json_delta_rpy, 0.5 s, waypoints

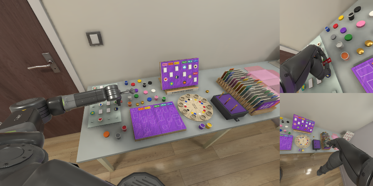R 365 -318 583, 0 0 -100, 100 0 0, 96, tips 15 -12 123, 21 106 124, 4 106 125, -13 107 122, -28 104 102. L 477 330 45, -2 -1 -100, -85 -53 2, 4, tips 17 -32 106, 18 -60 109, 6 -44 69, -10 -41 61, -22 -40 55. Base. Head 20 46. Camera 74 28 643, 64 24 -72, 35 -94 -1

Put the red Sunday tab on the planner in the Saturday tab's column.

{"right": {"position": {"x": 0.5, "y": -1.3, "z": -0.3}, "rotation": {"roll": 0.1, "pitch": 0.0, "yaw": 0.0}}, "left": {"position": {"x": 21.0, "y": -199.3, "z": -0.3}, "rotation": {"roll": -0.1, "pitch": 0.1, "yaw": -0.1}, "grip": 0.02, "thumb": {"thumb_x": 0.0, "thumb_y": -0.7, "thumb_z": -1.4}, "index": {"index_x": 0.2, "index_y": 3.6, "index_z": -1.6}, "middle": {"middle_x": -0.1, "middle_y": 0.0, "middle_z": 0.4}, "ring": {"ring_x": -0.1, "ring_y": -0.2, "ring_z": 0.1}, "little": {"little_x": 0.3, "little_y": 0.0, "little_z": 0.0}}, "base": {"forward": 0.1, "left": -0.1, "turn_left": 0.0}}
